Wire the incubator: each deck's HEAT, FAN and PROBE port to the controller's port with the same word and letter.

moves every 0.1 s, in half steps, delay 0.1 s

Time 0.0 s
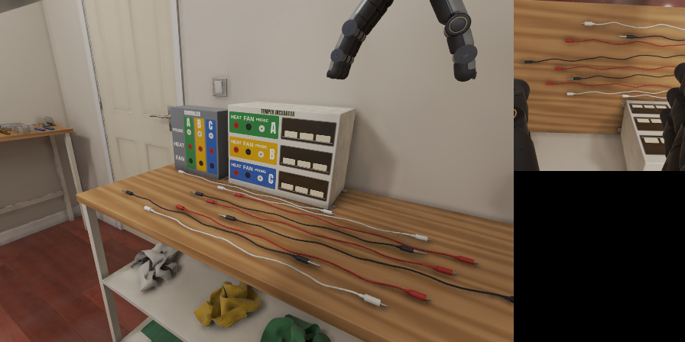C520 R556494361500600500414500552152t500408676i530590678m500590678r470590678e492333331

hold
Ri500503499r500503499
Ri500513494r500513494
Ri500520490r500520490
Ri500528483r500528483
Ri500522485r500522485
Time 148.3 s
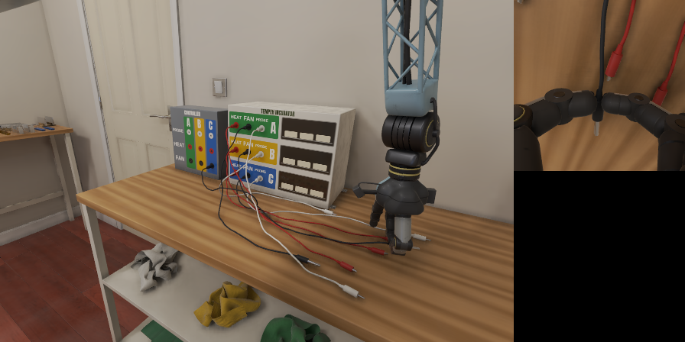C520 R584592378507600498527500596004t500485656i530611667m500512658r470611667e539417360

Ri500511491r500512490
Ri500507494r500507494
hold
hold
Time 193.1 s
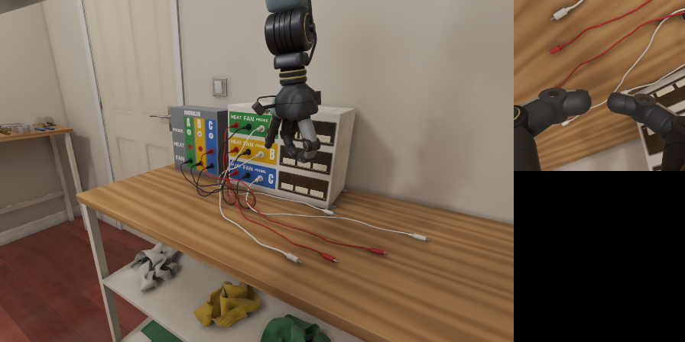C520 R529545398515599505471500596016t500479658i530625657m500518660r470623658e493365378

R613552460500552507500
R603578478499550506500e578586497
R588598494501546504500e568606514
R580606503501540504500e562612513
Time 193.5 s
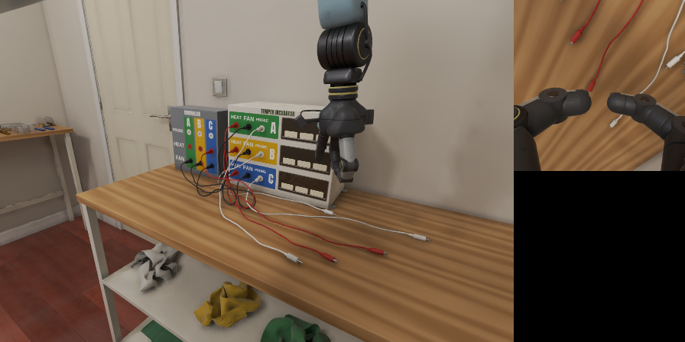C520 R553555389510600499510500600016t500479658i530625657m500518660r470623658e512377371

R573602500501528502500e558608504
R565592494503516500500e552596493
R554576489502508499500e543578488
R545560484e536564485
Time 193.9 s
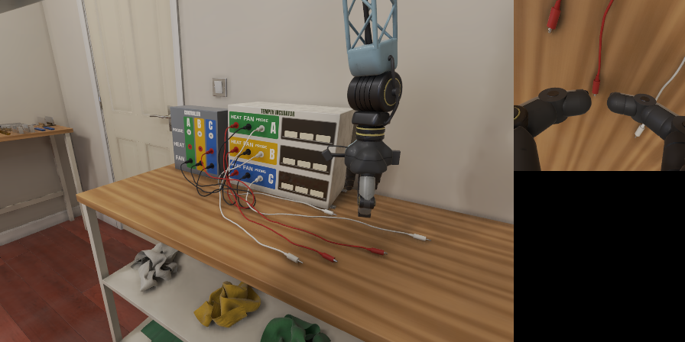C520 R568576389506600497531501595016t500479658i530625657m500518660r470623658e525400373

R532544483e526544485
R524530485e519528486
R511516492e510512490
Re503504498
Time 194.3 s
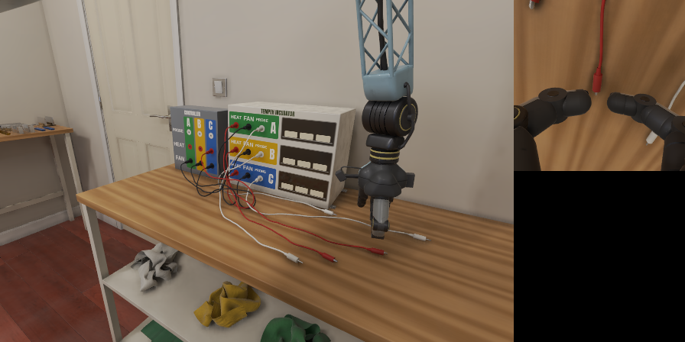C520 R576587385506600497533501594016t500479658i530625657m500518660r470623658e531410370

hold
hold
R499524498500498500500
R496550498500496500500
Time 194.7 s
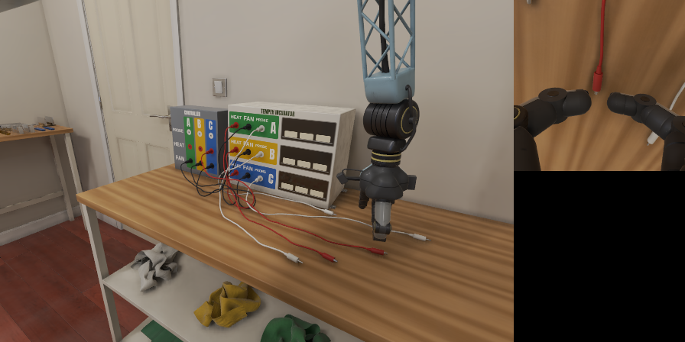C520 R576587385507600497533500595016t500479658i530625657m500518660r470623658e531411369

R496562498501496502500
R498556501
R498540501
R497528500
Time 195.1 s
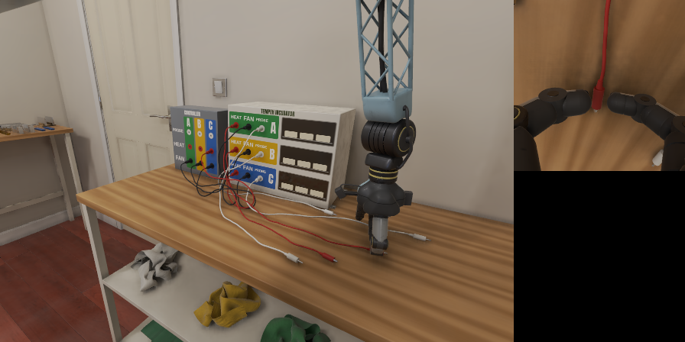C520 R576598385506600498531500595016t500479658i530625657m500518660r470623658e534421369

R498512501
R499506498
Rm500501501r500502498
hold
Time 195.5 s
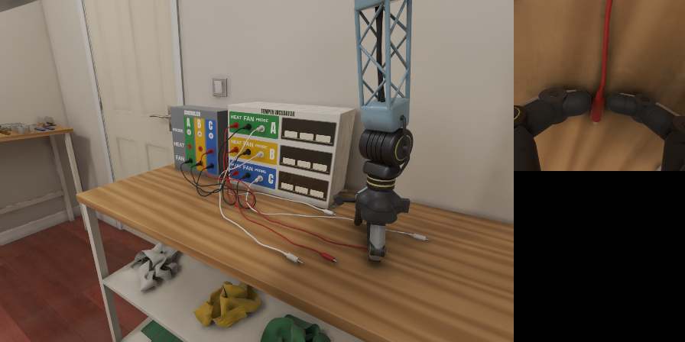C520 R576602385507600498531500595015t500480657i530625657m500518659r470624658e534424369

Rt500501501m500500501
Rt500504501m500496501r500501499
hold
Rt500504501m500496501
Rt500500501m500499501
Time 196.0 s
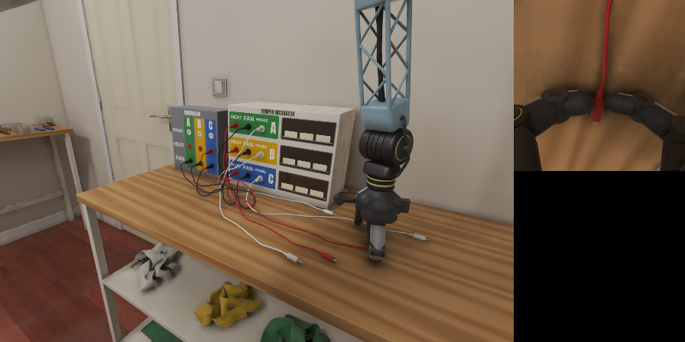C520 R576602385507600498531499595010t500482657i530625657m500516659r470624658e534424369

R499506498t500506497i500498502m500488494r500499500
Rt500514491i500494505m500476485r500496503
Rt500520486i500491508m500468476r500493506
Rt500520487m500469477r500490508
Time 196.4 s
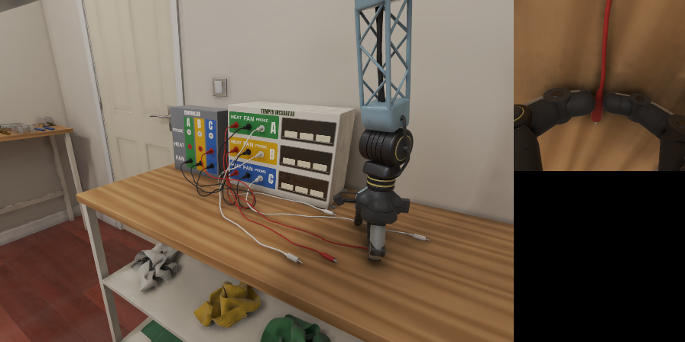C520 R576602385507600499530499595005t500484657i530624658m500513659r470622659e534424369

Rt500520488i500492506m500470478r500490508
R498506494i500492506r500490508
R498508494i500492506m500469478r500491507
Rt500520487i500492506r500490508
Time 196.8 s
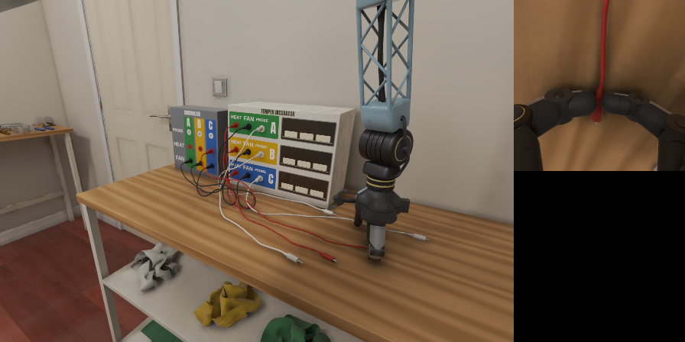C520 R576602386507600500530497595004t500485656i530620661m500512659r470620662e535424368

R496500495494500502500r500489508
R496488495
R495474496i500492506m500468477
R496464498t500520487i500492505r500493505
